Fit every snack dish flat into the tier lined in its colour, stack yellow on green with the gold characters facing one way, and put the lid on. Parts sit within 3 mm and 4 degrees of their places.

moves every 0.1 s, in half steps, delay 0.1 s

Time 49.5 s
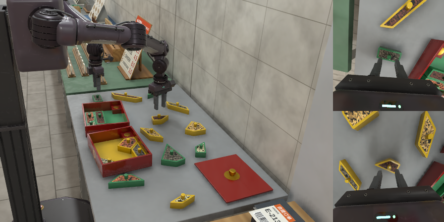C527 R502686618501600500427500432036e475584556 L416685670500600501551501414036e362577702

L498500498
hold
R497500494
R499500492
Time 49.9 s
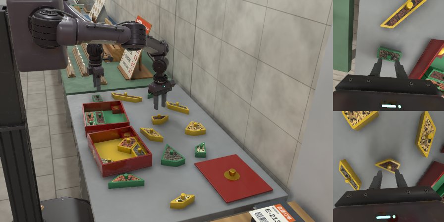C527 R502687618501600500427500432036e475584556 L416686670500600501551501414036e362577702

R499498492
hold
hold
R496508498500500502500 L498508496
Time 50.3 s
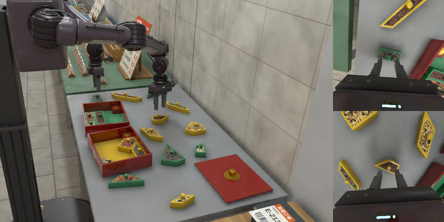C527 R502687617501600500427500432036e475584556 L416685670500600501551501414036e362577702

R494520499 L497522494498500500500
R494530499 L499532494
R498536498 L498538496
R496536498 L498538496500500498500
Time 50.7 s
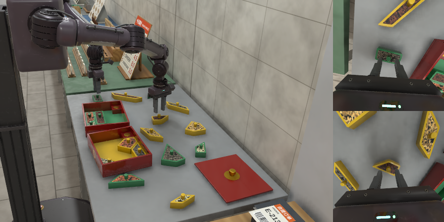C527 R501692618500600500427499432036e474587557 L416691670500600500551500414036e364578702

R498528496 L498532496
R498520496 L498522498
R498512496502500500464 L498514498500500500465
R498504496
